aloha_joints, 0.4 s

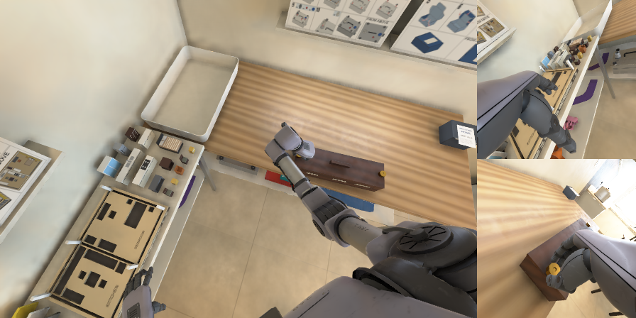R joints 7 12 73 -22 -97 116, 378 -467 895, 0 0 -100, -48 -88 0, 26, tips 16 26 124, 22 68 126, 5 67 125, -12 43 55, -28 40 51. L joints -52 0 139 0 -43 0, 224 271 1000, 12 0 -99, -99 0 -12, 96, tips 15 12 123, 26 -105 124, 5 -106 125, -16 -106 122, -40 -102 103. Torso joints 642. Base. Head -31 68. Camera 209 -30 1731, 33 -20 -92, -52 -85 0
[-0.900, 0.004, 2.418, 0.000, -0.749, 0.001, 1.00, 0.015, 0.012, 0.123, 0.026, -0.105, 0.124, 0.005, -0.106, 0.125, -0.016, -0.106, 0.122, -0.040, -0.102, 0.103, 0.129, 0.202, 1.274, -0.380, -1.698, 2.017, 0.27, 0.016, 0.026, 0.124, 0.022, 0.068, 0.126, 0.005, 0.067, 0.125, -0.012, 0.043, 0.055, -0.028, 0.040, 0.051, 0.642, 0.000, 0.000, 0.000, -0.548, 1.179]

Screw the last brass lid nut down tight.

[-0.899, 0.000, 2.418, 0.001, -0.749, -0.002, 1.00, 0.015, 0.012, 0.123, 0.026, -0.105, 0.124, 0.005, -0.106, 0.125, -0.016, -0.106, 0.122, -0.040, -0.102, 0.103, -0.165, 0.288, 1.571, -0.342, -1.186, 1.315, 0.35, 0.015, 0.022, 0.124, 0.023, 0.072, 0.126, 0.005, 0.071, 0.125, -0.012, 0.040, 0.065, -0.027, 0.038, 0.058, 0.643, 0.000, 0.000, 0.000, -0.545, 1.179]
